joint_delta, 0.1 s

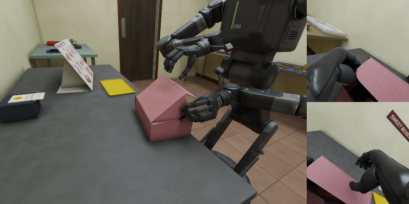R joints 50 22 -87 128 -16 -105 83, 395 -16 992, 50 0 -87, 87 0 50, 50, tips 15 14 124, 21 80 126, 4 79 125, -13 80 122, -28 82 109. L joints 11 31 -64 109 -62 -74 157, 429 107 899, 84 -41 -35, -51 -82 -27, 0, tips 16 -36 125, 21 -53 125, 4 -50 124, -12 -63 121, -27 -50 110. Torso joints 371. Base. Camera 754 469 1143, -43 -79 -43, -89 46 5

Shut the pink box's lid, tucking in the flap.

R494463489457505497513499t500500500m500500500r500501500l500500500 L500500499499500501500499t498490496i499509496m500500500r500500500l500500500 B500500500
